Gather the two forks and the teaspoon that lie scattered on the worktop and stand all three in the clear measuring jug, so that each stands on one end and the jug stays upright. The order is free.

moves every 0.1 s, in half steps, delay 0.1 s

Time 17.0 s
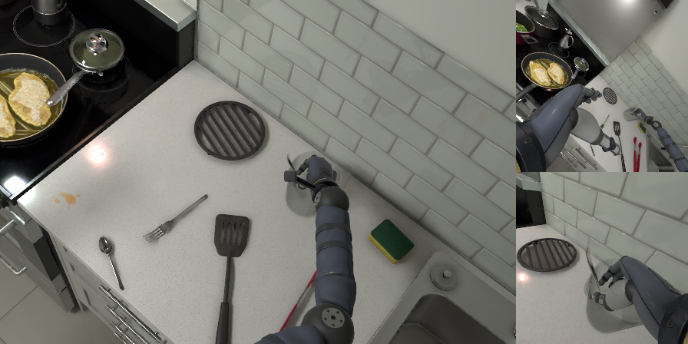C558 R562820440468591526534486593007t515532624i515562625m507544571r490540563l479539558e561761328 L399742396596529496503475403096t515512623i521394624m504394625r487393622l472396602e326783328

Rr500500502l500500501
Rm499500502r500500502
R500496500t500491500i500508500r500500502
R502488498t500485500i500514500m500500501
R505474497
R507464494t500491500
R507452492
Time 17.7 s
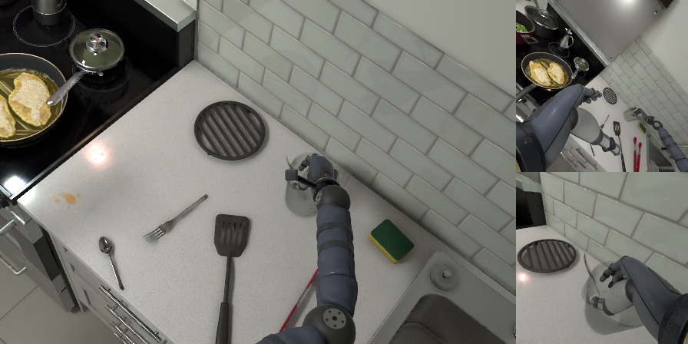C558 R563816440468591526534486593026t515519624i515575625m506544574r490540566l478539559e563759327 L399742396596529496503475403096t515512623i521394624m504394625r487393622l472396602e326783328

R509444492
R507444492502498502500t501500500
R503450493506492507500
R490454492509484514500t500501500
R478454484510478520500
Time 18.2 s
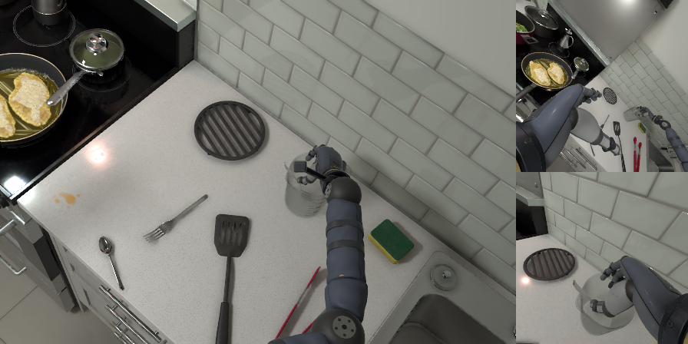C558 R564804438465590527532484593029t515517624i515576625m506544574r490540566l478539559e565756324 L399742396596529496503475403096t515512623i521394624m504394625r487393622l472396602e326783328

R463454479511474524500
R450460478511472524500
R444470477509472525500
R440480478507470523500
R436486479503468522500e494510511
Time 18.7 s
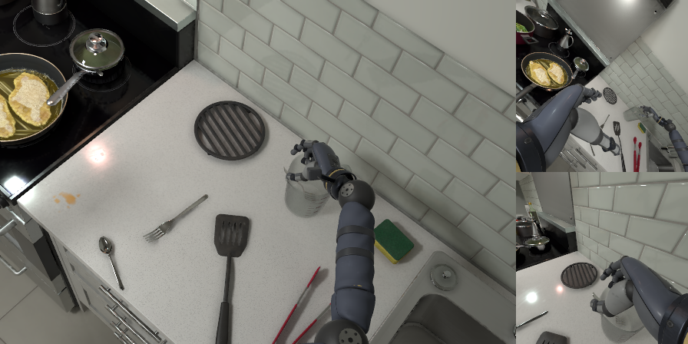C558 R553792433442578524514480597028t515517624i515576625m506544574r490540566l478539559e566758320 L399742396596529496503475403096t515512623i521394624m504394625r487393622l472396602e326783328

R437492481500468520500e491508516
R437494481500466518500
R432496480497464517500
R432498480497464515500
R433502482494464511500
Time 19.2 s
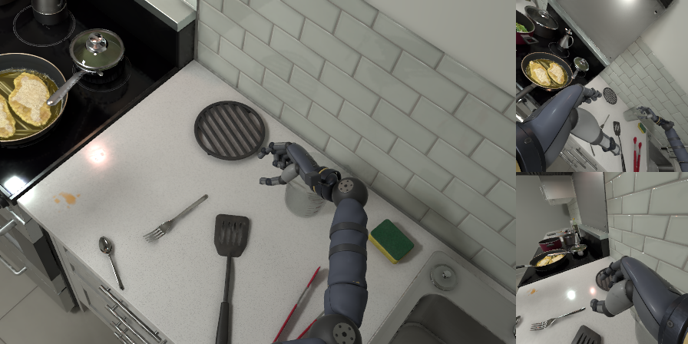C558 R535789427425566504487479597028t515517624i515576625m506544574r490540566l478539559e564761324 L399742396596529496503475403096t515512623i521394624m504394625r487393622l472396602e326783328

R433504482493464508500
R431506482495462505500
R431506482495462503500
R431506482494462501500e464500544
R430508480495462497500
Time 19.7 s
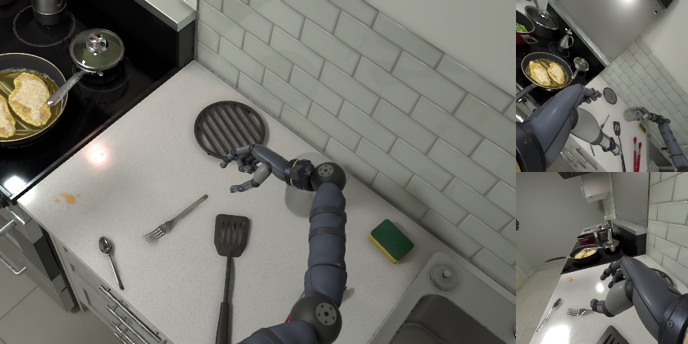C558 R517790421424560475457482588028t515517624i515576625m506544574r490540566l478539559e556765334 L399742396596529496503475403096t515512623i521394624m504394625r487393622l472396602e326783328

R431510482495462497500
R429512482497462496500
R429514482497462495500
R428516480499462494500
R430516480499464494500
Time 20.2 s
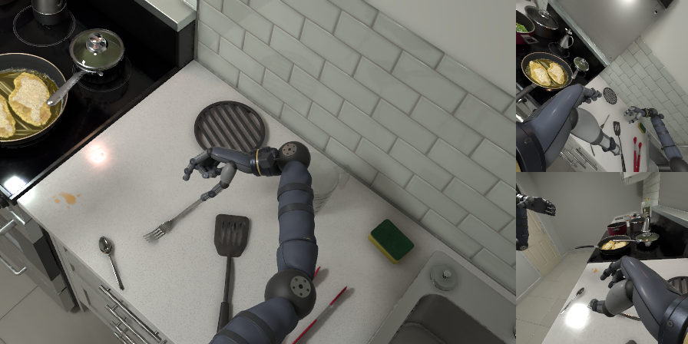C558 R499793415439561449428486568028t515517624i515576625m506544574r490540566l478539559e545765346 L399742396596529496503475403096t515512623i521394624m504394625r487393622l472396602e326783328

R430518480501464494500
R430518480504464491500e448494535
R430522480506464491500e448492534
R432524480508464490500
R432526480511464492500
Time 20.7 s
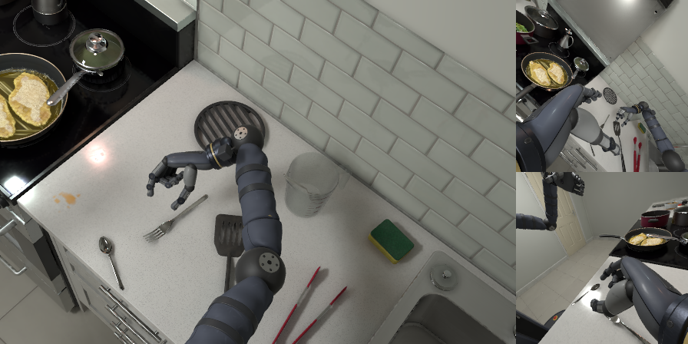C558 R481799409464565433409491541028t515517624i515576625m506544574r490540566l478539559e531765356 L399742396596529496503475403096t515512623i521394624m504394625r487393622l472396602e326783328

R432526480515466493500
R434530477517466492500
R436532477519468492500
R438536478521470493500
R441540480523470495500
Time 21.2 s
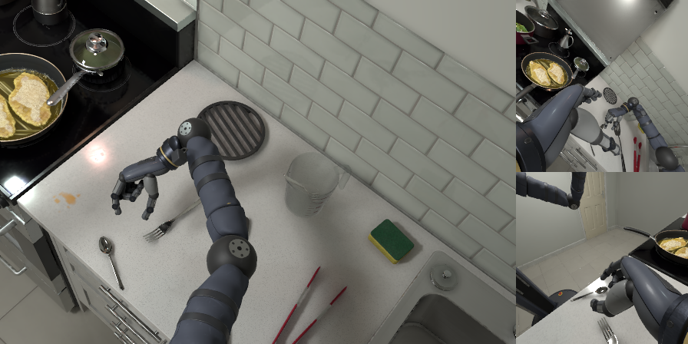C558 R464807403491576435400496509028t515517624i515576625m506544574r490540566l478539559e518766361 L399742396596529496503475403096t515512623i521394624m504394625r487393622l472396602e326783328

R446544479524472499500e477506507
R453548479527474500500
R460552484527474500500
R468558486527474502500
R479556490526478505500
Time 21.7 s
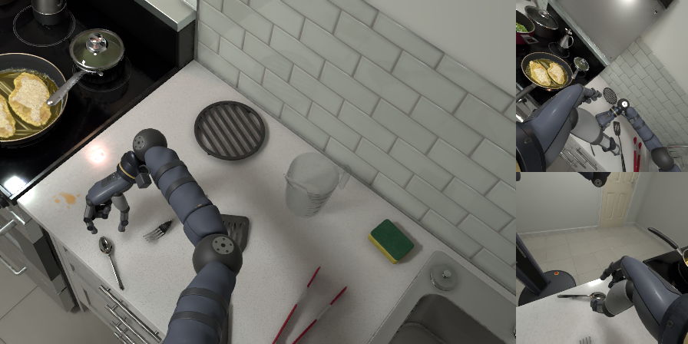C558 R450821398509590457402499479028t515517624i515576625m506544574r490540566l478539559e511770362 L399742396596529496503475403096t515512623i521394624m504394625r487393622l472396602e326783328

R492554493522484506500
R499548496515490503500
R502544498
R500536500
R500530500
